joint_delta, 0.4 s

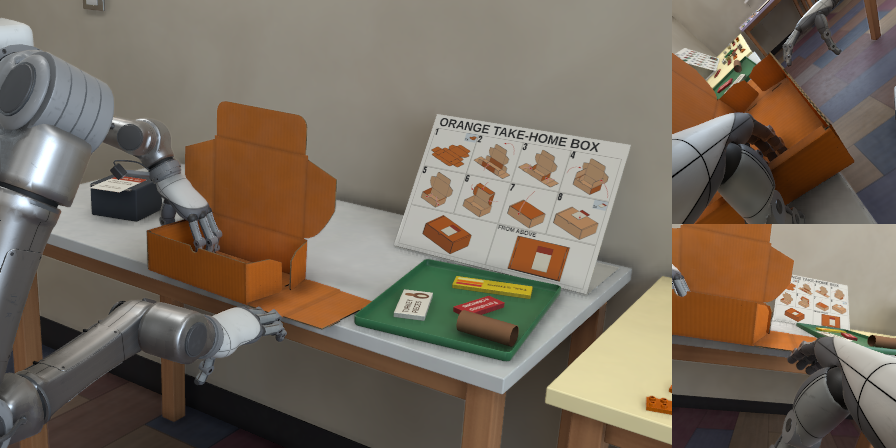R joints -31 2 -17 126 -4 -31 31, 421 -198 724, 46 37 -81, 88 -31 36, 104, tips 8 -21 127, 25 126 126, 6 126 127, -11 126 123. L joints 62 47 -76 100 86 -46 -32, 611 89 782, 7 6 -100, -1 100 6, 66, tips 12 -10 134, 25 -93 135, 6 -91 136, -12 -92 132. Torso joints 694. Base. Camera -625 -1091 1394, 79 53 -31, 57 -82 4

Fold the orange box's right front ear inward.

R613602449573441243588500t500505502i500483509m500482508r500483508 L500493487495479496512501t500499500i501498500m500500500r500500500 B500500500
